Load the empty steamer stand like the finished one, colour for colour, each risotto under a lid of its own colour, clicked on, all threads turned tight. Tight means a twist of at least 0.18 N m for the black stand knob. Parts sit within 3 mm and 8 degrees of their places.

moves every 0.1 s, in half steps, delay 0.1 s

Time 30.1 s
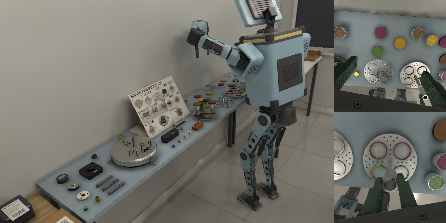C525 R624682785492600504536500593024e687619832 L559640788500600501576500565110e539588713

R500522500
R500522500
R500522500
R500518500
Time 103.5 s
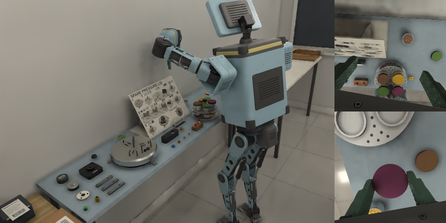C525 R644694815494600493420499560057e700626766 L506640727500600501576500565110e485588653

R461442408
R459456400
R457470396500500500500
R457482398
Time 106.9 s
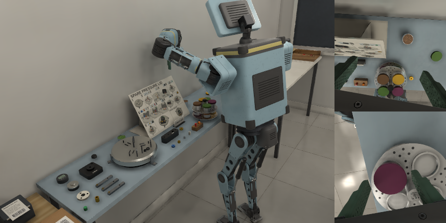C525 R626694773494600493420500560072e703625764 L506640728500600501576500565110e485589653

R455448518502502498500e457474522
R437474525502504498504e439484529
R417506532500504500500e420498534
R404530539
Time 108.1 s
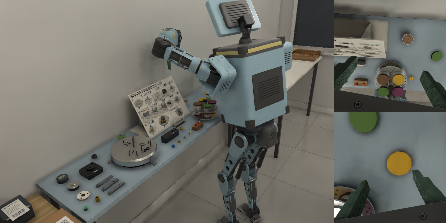C525 R575704793494600492425501566076e649631774 L506640727500600501576500565110e485589653

R490526506
hold
hold
hold
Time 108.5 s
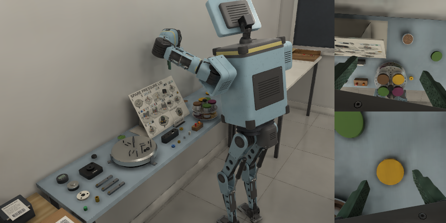C525 R571710794494600493425500566076e644635772 L506640727500600501576500565110e485589653

R502520498
R500538498
R500546498
R500542500
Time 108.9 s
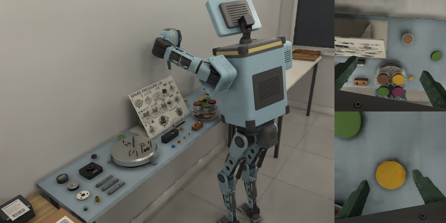C525 R571716794494600493425500566076e643639772 L506640727500600501576500565110e485589653

R500530500
R500516500
R500506500
hold
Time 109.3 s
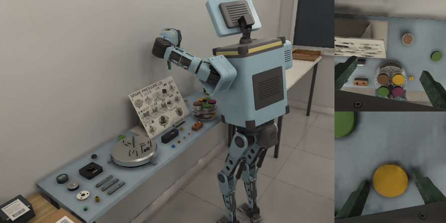C525 R571721794494600493425500566076e642641771 L506640727500600501576500565110e485589653

hold
R500500500500500500471
hold
hold
hold
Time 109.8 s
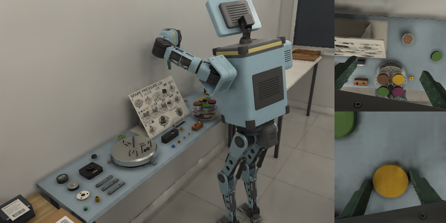C525 R571721794494600493425500566060e642641771 L506640727500600501576500565110e485589653

hold
hold
R500482500
R502460502
R508436504500502500500e519460513
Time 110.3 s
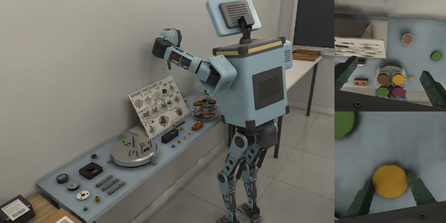C525 R571719794494600493425500566057e643641771 L506640727500600500576500565110e485589653

R518426505e529452515
R535424512
R553430519500502500500
R575448526500504500500
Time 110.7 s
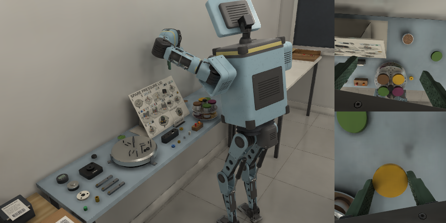C525 R575704795494600494426500567057e649632774 L506640727500600501576500565110e485589653

R592466531498504498500
R606484535498506498500e588486500
R612494536500506500500e592488493
R614500538500506500500e589494488
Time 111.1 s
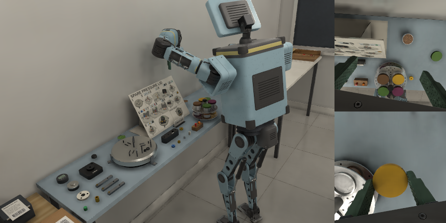C525 R594696802494600494428500569057e667627775 L506640727500600501576500565110e485589653

R614500538500504500500e583498484
R614502538500504500500e579500480
R614502540500506500500e571498478
R614500538500506498500
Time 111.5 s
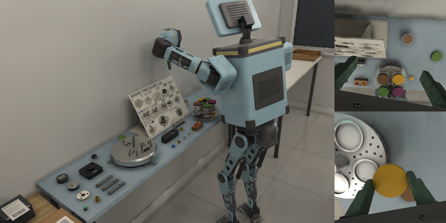C525 R619696810493600494431500572057e686626772 L506640727500600501576500565110e485589653

R614500538500506498500
R614500538500506500500
R612500538500506500500
R612500538500506500500
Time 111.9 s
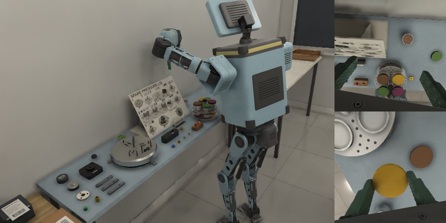C525 R644696819493600494434500575057e699626766 L506640727500600501576500565110e485589653

R610500539e529496485
R600500533500504500500
R583500528500504498500
R561500521500504498500
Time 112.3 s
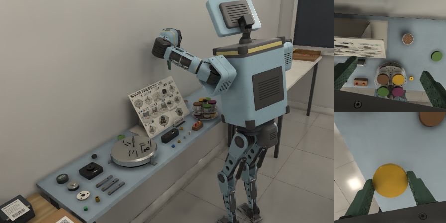C525 R668696827493600494437500577057e706626762 L506640727500600500576500565110e485589653

R541500516
R520500507
R506500502
hold
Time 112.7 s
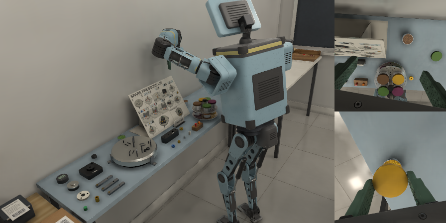C525 R678696830493600494438500578057e707627762 L506640727500600501576500565110e485589653

hold
R498518502
R498538504
R500554504
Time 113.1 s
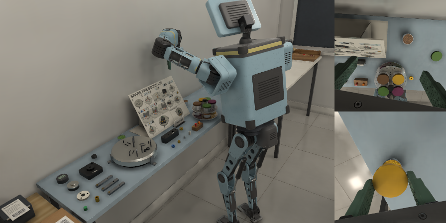C525 R678699830493600494438500578057e706627762 L506640727500600501576500565110e485589653

R500558504
R500552500
R500540500
R500528500
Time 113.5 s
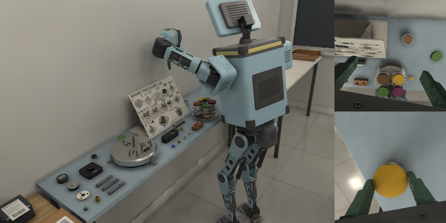C525 R678710831494600494438500578057e703632764 L506640728500600501576500565110e485589653

R500522500
R500516500
R500518500e492500504
R500522500
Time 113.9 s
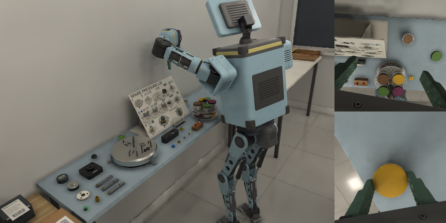C525 R678713831493600495438499579057e702633764 L506640727500600501576500565110e485589653

R500526500
hold
R500526500
hold
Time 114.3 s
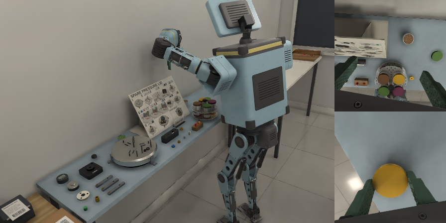C525 R678713831493600495438500579057e701633765 L506641727500600501576499565110e485589653

hold
R500504500
R498482500
R496444498
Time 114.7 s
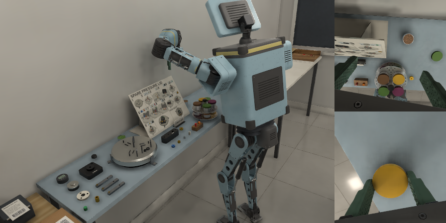C525 R678714831494600495438500578057e701633764 L506641727500600500576500565110e485589653

R492412490
R481404475
R466412464
R449432448
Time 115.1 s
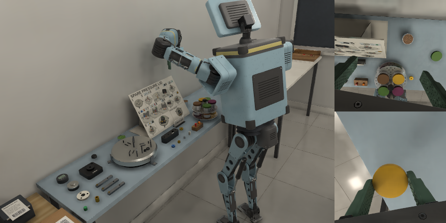C525 R674696827493600495438500578057e707627762 L506640727500600501576500565110e485589653

R437450435
R426468422e519486485
R416480412e513488489
R413488408e506494496
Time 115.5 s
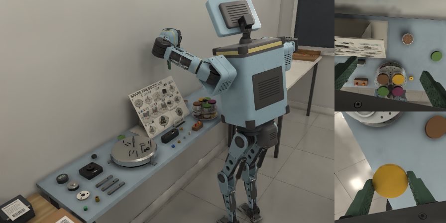C525 R660686813494600495438500578057e713624758 L506640727500600501576500565110e485589653

R415492410e498498502
R424492420e488496509
R434494431
R449496448
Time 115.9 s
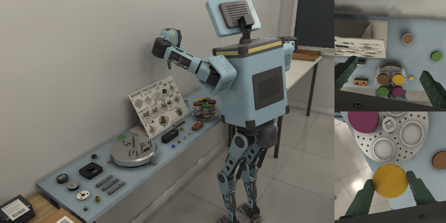C525 R643684794494600495438500578057e713622758 L506640727500600501576500565110e485589653

R466498466
R483498483
hold
hold
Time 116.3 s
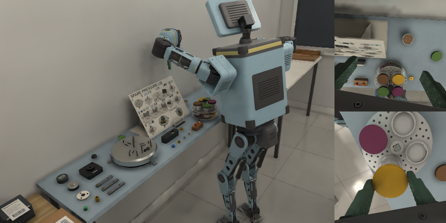C525 R637683788493600494438500578057e710622760 L506640727500600501576500565110e485589653

R500502500
R500504500
R498518498
R498536496
R500548496
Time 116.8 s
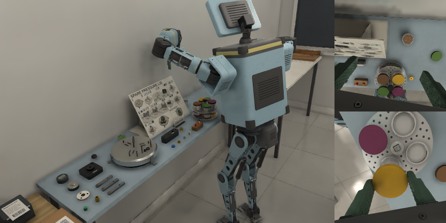C525 R637686788493600494438501578057e710623760 L506640727500600501576500565110e485589653

R500548498
R500540500
R500530500
R500522500
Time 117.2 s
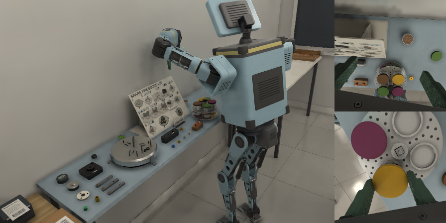C525 R637695787494600494438501578057e709626760 L506640727500600501576500565110e485589653

R500516500
R500508500
hold
hold
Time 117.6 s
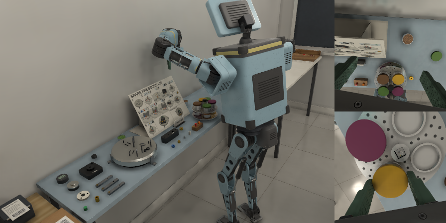C525 R637698787493600494438500578057e709626760 L506640727500600501576500565110e485589653

R500504500500500500515
R500500500
hold
hold
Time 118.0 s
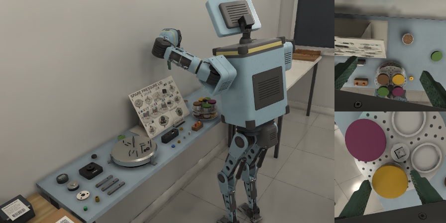C525 R637698787493600494438500578072e709627760 L506640728500600500576500565110e485589653

hold
hold
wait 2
R500480502
R504460506
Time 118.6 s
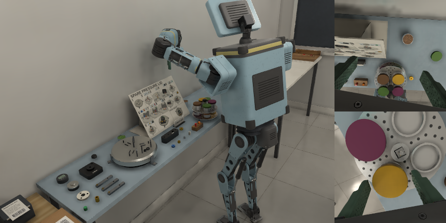C525 R637698787493600494438500578072e709627760 L506640727500600501576500565110e485589653

R511452521
R520456537
R525476563e494486504
R526502583500500500504
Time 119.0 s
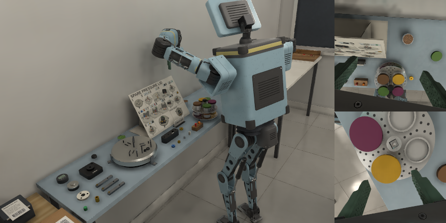C525 R639689792493600495438500578072e710624760 L506640727500600501576500565110e485589653

R513526601
R493542610
R467552608
R445556597
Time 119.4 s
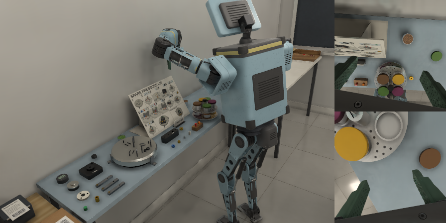C525 R642693812493600494438500578076e702625765 L507640727500600501576500565110e485589653

R436558577
R439556557e393528527
R456550534
R473540517
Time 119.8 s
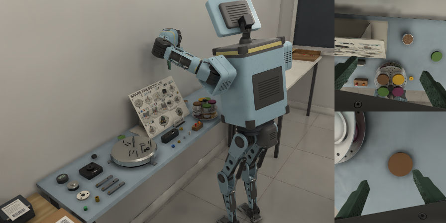C525 R630705830493600494438501578076e678632773 L506640728500600501576500565110e485589653

R490526506
R496508502
hold
hold
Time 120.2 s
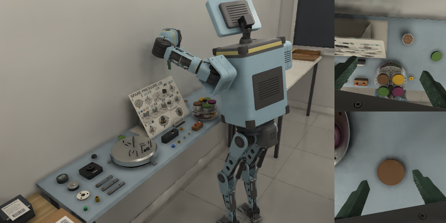C525 R626710832493600494438500578076e672635774 L506640728500600501576500565110e485589653

R500518500
R500538500
R500546500
R500540502
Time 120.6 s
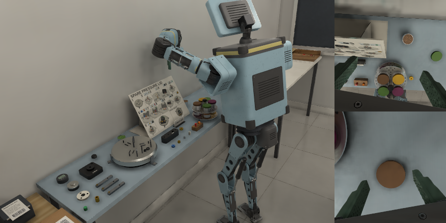C525 R626714832493600495438500578076e671637774 L506640727500600501576500565110e485589653

R500528500
R500518498
hold
hold
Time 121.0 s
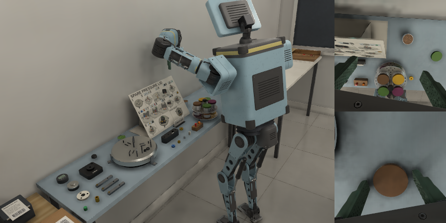C525 R626721832493600495438500578076e668641773 L506640727500600501576500565110e485589653

R500500500500500500471
hold
hold
hold
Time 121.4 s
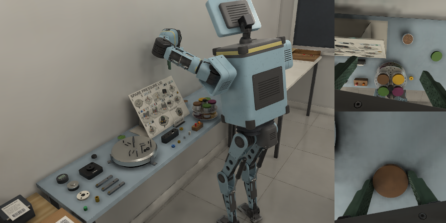C525 R626721832493600495438500578058e668641773 L506640727500600501576500565110e485589653

hold
hold
R498480500
R496458500500502500500
R490432495500506500500
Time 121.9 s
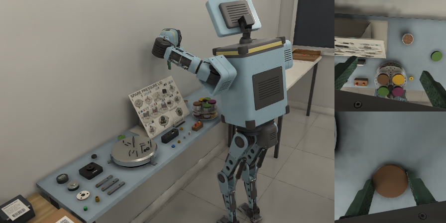C525 R626718832493600495438500579057e670638773 L506640728500600500576500565110e485589653

R483422487500510498500e522454505
R467424478500516498500e514454505
R448440469500524500500e502466504
R430458459500532500500e490476502
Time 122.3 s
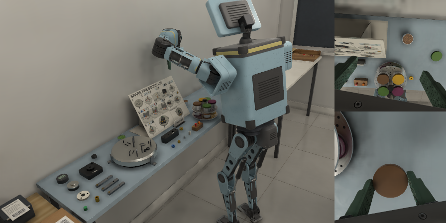C525 R622704829493600496444500583057e673631774 L506640727500600500576500565110e485589653

R420470452500538500500e480482503
R419484450498538500500e474490503
R428488458500534502500e472492503
R446496467500526500500
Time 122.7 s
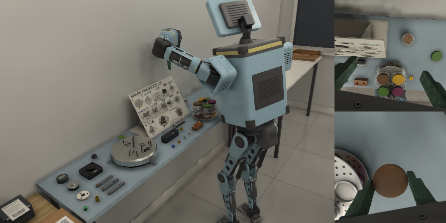C525 R606697820492600497467500595057e670627775 L506640727500600500576500565110e485589653

R467498478500518500500
R483502489500510500500
hold
hold
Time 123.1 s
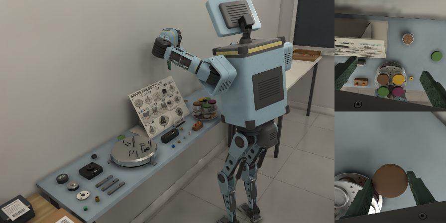C525 R597696814492600498481500598057e666627775 L506640727500600501576500565110e485589653

hold
B500501501
B499504503
B497509506
B495514509
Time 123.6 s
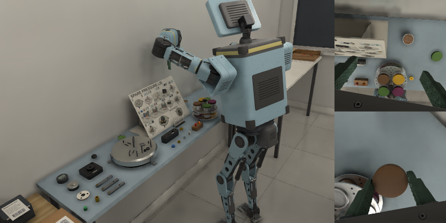C525 R596696814491600498481500598057e664627774 L506640726500600500576500565110e484589651

B493519513
B491523516
B490526518
B489529520
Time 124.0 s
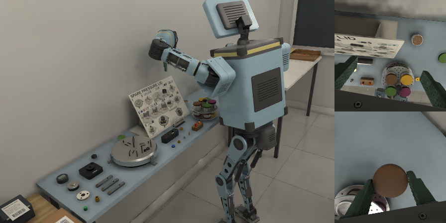C525 R586696807492600498478500597057e656627770 L498640716500600500574500568110e480589641

B488532522
B487534524
B486535525
B486536525
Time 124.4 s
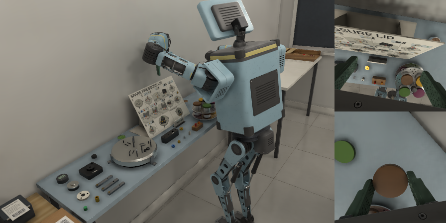C525 R567696793492600497471500596057e639627761 L486640697500600500569500572110e472589621

B486537525
B486537526
B486536526
B487535524
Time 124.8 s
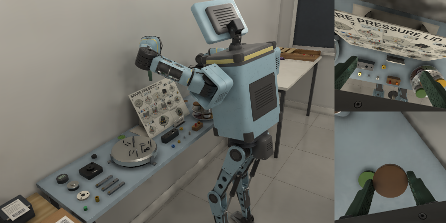C525 R547696775492600497464500593057e621627749 L473640673500600501563500577110e465589596

B488533522
B489530521
B490526519
B491523516
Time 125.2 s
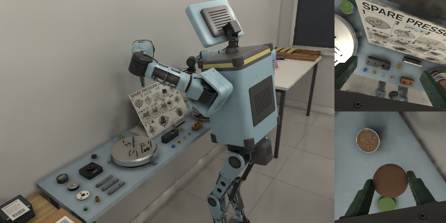C525 R529696758492600497458500591057e605627737 L463640651500600501558499582110e460589574

B493519513
B495515510
B496511508
B498506504
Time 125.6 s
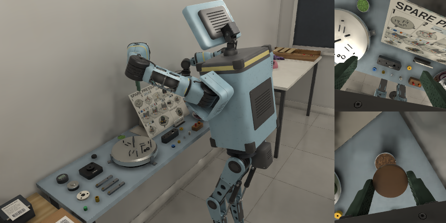C525 R519696747492600496454500589057e596627730 L457640637500600501554499584110e458589560

hold
hold
hold
hold
